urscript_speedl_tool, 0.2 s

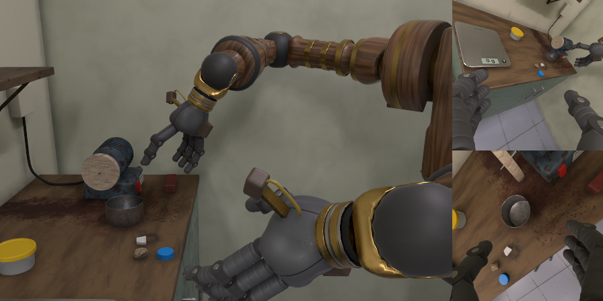R -135 305 968, -52 85 5, 57 30 77, 100, tips 0 -59 145, 23 59 147, 0 59 147, -23 59 147. L 8 254 483, -63 40 67, 48 -48 74, 104, tips 0 61 145, 23 -60 147, 0 -60 147, -23 -60 147. Camera 1228, 0 28 96, 100 1 0

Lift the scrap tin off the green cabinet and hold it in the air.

speedl(in_tool([0.005, -0.069, 0.135, 0.34, 0.17, -1.36]), a=5) # right
rq_move(48) # right
set_thumb([0.000, 0.000, 0.000]) # right
set_index([0.000, 0.000, 0.000]) # right
set_middle([0.000, 0.000, 0.000]) # right
set_ring([0.000, 0.000, 0.000]) # right
speedl(in_tool([-0.124, 0.026, 0.184, -0.27, 0.74, 1.02]), a=5) # left
rq_move(38) # left
set_thumb([0.000, 0.000, 0.000]) # left
set_index([0.000, 0.000, 0.000]) # left
set_middle([0.000, 0.000, 0.000]) # left
set_ring([0.000, 0.000, 0.000]) # left
